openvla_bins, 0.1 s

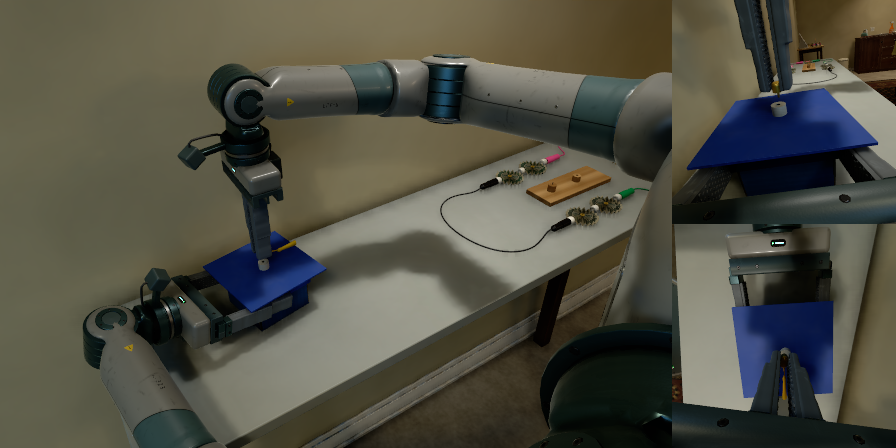R -122 38 857, 3 82 57, -49 -48 73, 10. L -123 103 901, 74 -22 63, 66 41 -63, 108. Base. Camera 640, -3 -82 -57

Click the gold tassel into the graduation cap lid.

128 129 129 128 128 128 0 128 128 128 128 128 128 206 128 128 128
